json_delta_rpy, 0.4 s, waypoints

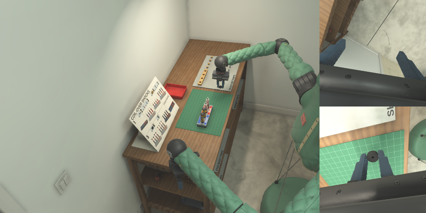R 518 -578 83, -1 0 -100, -94 33 1, 24. L 821 257 230, 0 0 -100, 0 100 0, 110. Base. Camera 755 1018 1395, 10 -73 -67, -99 -3 -12

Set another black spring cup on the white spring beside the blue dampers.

{"right": {"position": {"x": 80.4, "y": 126.6, "z": 62.4}, "rotation": {"roll": 0.3, "pitch": -0.1, "yaw": 0.0}, "grip": 0.01}, "left": {"position": {"x": 0.1, "y": 0.2, "z": -0.1}, "rotation": {"roll": -0.1, "pitch": -0.1, "yaw": 0.0}}}
